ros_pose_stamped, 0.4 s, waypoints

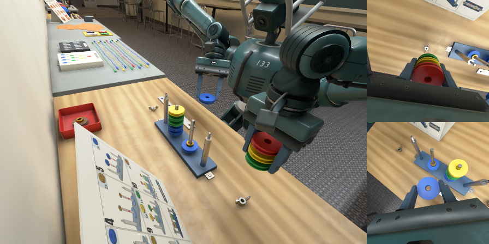R 350 41 170, 39 41 -82, 73 -69 0, 53. L 436 320 185, -1 1 -100, 0 -100 -1, 56. Base. Camera 717 428 445, -46 -65 -60, -84 54 7
right_pose: {position: {x: 0.3499, y: 0.0410, z: 0.1704}, orientation: {x: -0.877, y: -0.379, z: -0.272, w: 0.118}}
right_gripper: {position: 0.0533}
left_pose: {position: {x: 0.4358, y: 0.3200, z: 0.1852}, orientation: {x: -1.000, y: -0.002, z: 0.003, w: 0.004}}
left_gripper: {position: 0.0556}
base: {forward: 0.0000, left: 0.0000, turn_left: 0.000}

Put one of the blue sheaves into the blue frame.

right_pose: {position: {x: 0.4309, y: 0.0926, z: 0.1783}, orientation: {x: -0.951, y: -0.084, z: -0.298, w: 0.027}}
right_gripper: {position: 0.0437}
left_pose: {position: {x: 0.4358, y: 0.3203, z: 0.1857}, orientation: {x: -1.000, y: -0.002, z: 0.003, w: 0.003}}
left_gripper: {position: 0.0458}
base: {forward: -0.0002, left: 0.0002, turn_left: 0.000}
